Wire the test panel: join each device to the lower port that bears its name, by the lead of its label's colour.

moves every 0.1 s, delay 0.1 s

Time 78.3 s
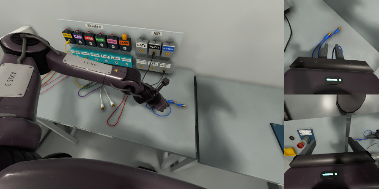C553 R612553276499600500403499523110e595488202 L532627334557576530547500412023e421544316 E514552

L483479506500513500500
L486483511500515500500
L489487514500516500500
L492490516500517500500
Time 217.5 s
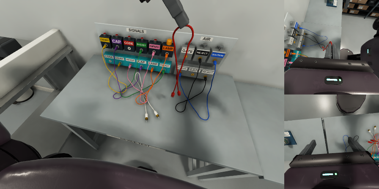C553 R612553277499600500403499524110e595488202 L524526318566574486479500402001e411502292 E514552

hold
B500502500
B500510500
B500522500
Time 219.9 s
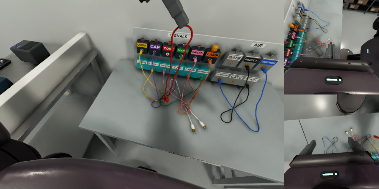C553 R612552277500600500403499524110e596488202 L524526317566574486479500402001e412502292 E514552

hold
hold
hold
hold
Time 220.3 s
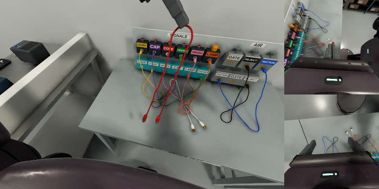C553 R612553277499600500403499524110e595488202 L524526318566574486479500402001e411502292 E514552

hold
L492501502500499499500
L485502505
L480502507500499498500
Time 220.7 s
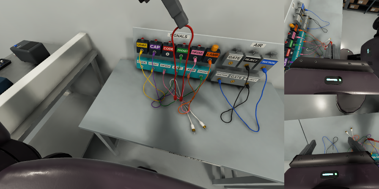C553 R612553277499600500403499524110e595488202 L522527318566574487480501402001e408504291 E514552

L478503508500498498500
L475504510499498498500
L472504512499498498500
L469505515500498497500
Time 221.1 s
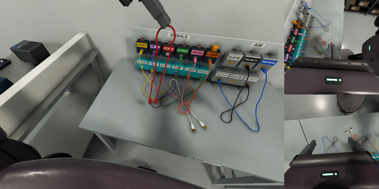C553 R612552277499600500403499524110e596488202 L513528323569571488482500402001e401509289 E514552

L467506518500497497500
L464508521499497497500
L463510524499497497500
L464511529500497496500
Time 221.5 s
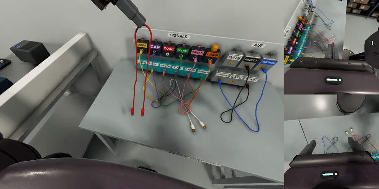C553 R612552277499600500403499524110e596488202 L498532332573568490486500401001e393516285 E514552

L466511532500498496500
L469512534499498497500e500500500
L472512535500498498500
L476512535500498498500
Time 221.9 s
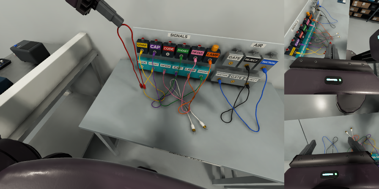C553 R612552277499600500403499524110e596488202 L483537347577563492490500401001e392517285 E514552

L480513535500498498500
L484512535500499498500
L487510533500499498500
L490509529
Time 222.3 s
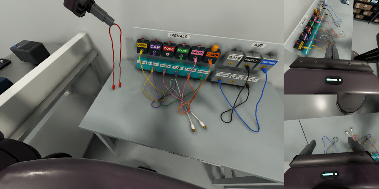C553 R612552277499600500403499524110e596488202 L474543363579561493491500400001e398515291 E514552

L493509526500499499500
L496507522
L497506519501500499500
L497505514501500499500
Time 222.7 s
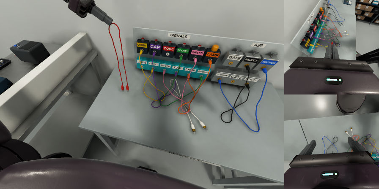C553 R612552276499600500403499524110e596488202 L471546374580560493492499400001e403515295 E514552

L497503510
L499501504
hold
L500499498
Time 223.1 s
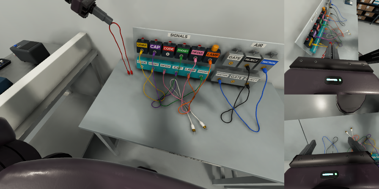C553 R612552276499600500403499524110e596488202 L470548379580559494492500400001e406515298 E514552

hold
hold
hold
L501499499
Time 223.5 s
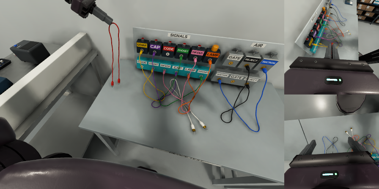C553 R612552276499600500403499524110e596488202 L470548379581559494492500400001e406515298 E514552

hold
hold
hold
hold
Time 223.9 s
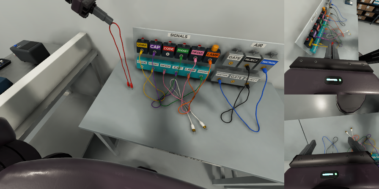C553 R612552276499600500403499524110e596488202 L470548379580559494492500400001e407515298 E514552

L500510498500501501500
L500521496500503502500
L497528488500503503500
L494530478501503505500
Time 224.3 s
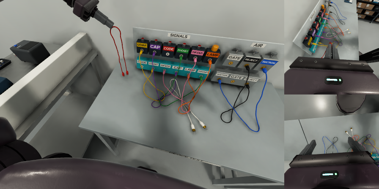C553 R612552276499600500403499524110e596488202 L470555378579561491489500401001e405517298 E514552

L491529469501503506500e483508490
L490529463501503507500e480515490
L491530461501503507500e479520490
L491531462501503508500e480520489
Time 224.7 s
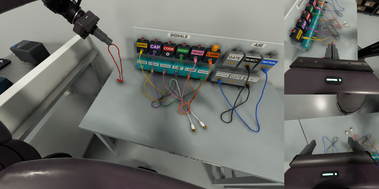C553 R612552276499600500403499524110e596488202 L467568364573568490485501401001e395524292 E514552

L491533464501503508500
L491534466501503508500
L492535467501503508500
L493537468501503508500
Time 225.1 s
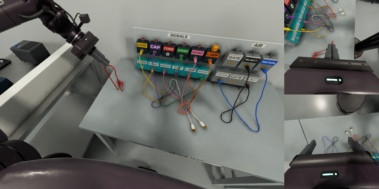C553 R612553276499600500403499524110e596488202 L463582351565575488482501402001e388530287 E514552

L493539470502503508500
L493540473502503509500
L494540475501502508500
L494541476501501507500
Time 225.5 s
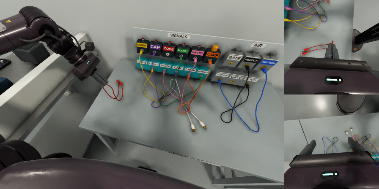C553 R612553277499600500403499524110e596488202 L460602337552584488477500403001e382539281 E514552

L495540478502501506500e495518494
L496539481502501506500e496517497
L496539484501501505500
L497539486501500504500
